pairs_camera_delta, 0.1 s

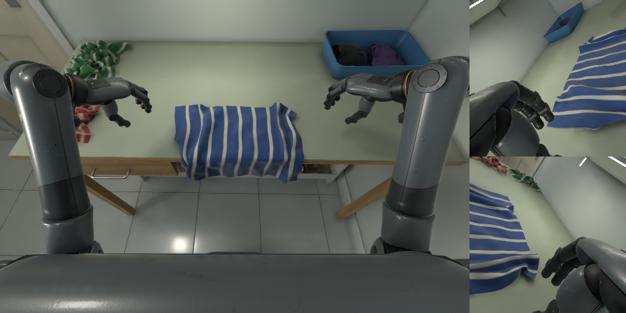R 281 -120 566, -9 40 91, -67 -70 24, 47, tips 17 15 124, 26 79 125, 6 79 125, -15 79 121. L -264 -112 567, 10 41 91, -67 70 -24, 47, tips 17 -15 123, 26 -78 125, 6 -79 124, -15 -79 121. Base. Head 0 60. Camera 1370, 0 -50 -87

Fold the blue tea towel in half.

R: position x=-6 y=-6 z=+4 rotation rx=-0.3 ry=+1.8 rz=+3.1 grip=-10 thumb thumb_x=-1 thumb_y=+5 thumb_z=+0 index index_x=+0 index_y=-5 index_z=+0 middle middle_x=+0 middle_y=-5 middle_z=+0 ring ring_x=+0 ring_y=-5 ring_z=+0 | L: position x=+4 y=-7 z=+5 rotation rx=-0.5 ry=-1.2 rz=-1.7 grip=-10 thumb thumb_x=+0 thumb_y=-5 thumb_z=+0 index index_x=+0 index_y=+5 index_z=+0 middle middle_x=+0 middle_y=+5 middle_z=+0 ring ring_x=+0 ring_y=+5 ring_z=+0 | base forward=+0 left=+0 turn_left=+0.0
